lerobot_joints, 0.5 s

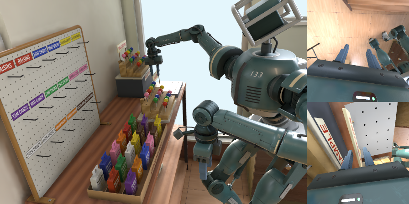R joints 20 111 -45 66 -62 81 -93, 242 -716 125, -4 3 -100, -81 58 5, 30. L joints 89 51 -80 108 -88 99 11, 436 217 124, 0 0 -100, -72 -69 0, 53. Torso joints 313. Base. Camera 774 756 686, -29 -85 -44, -93 36 -9
{"right_j1.pos": 19.6, "right_j2.pos": 111.2, "right_j3.pos": -44.7, "right_j4.pos": 66.1, "right_j5.pos": -61.7, "right_j6.pos": 80.6, "right_j7.pos": -92.9, "right_grip.pos": 28, "left_j1.pos": 88.9, "left_j2.pos": 50.8, "left_j3.pos": -80.4, "left_j4.pos": 108.4, "left_j5.pos": -87.8, "left_j6.pos": 98.7, "left_j7.pos": 11.5, "left_grip.pos": 48, "t1.pos": 312.7, "forward.pos": 0.0, "left.pos": 0.0, "turn_left.pos": 0.0}

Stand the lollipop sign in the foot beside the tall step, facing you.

{"right_j1.pos": 19.6, "right_j2.pos": 110.9, "right_j3.pos": -45.1, "right_j4.pos": 66.3, "right_j5.pos": -61.7, "right_j6.pos": 80.0, "right_j7.pos": -92.9, "right_grip.pos": 0, "left_j1.pos": 88.9, "left_j2.pos": 50.8, "left_j3.pos": -80.4, "left_j4.pos": 108.5, "left_j5.pos": -87.8, "left_j6.pos": 98.7, "left_j7.pos": 11.5, "left_grip.pos": 48, "t1.pos": 312.7, "forward.pos": 0.0, "left.pos": -0.1, "turn_left.pos": 0.0}
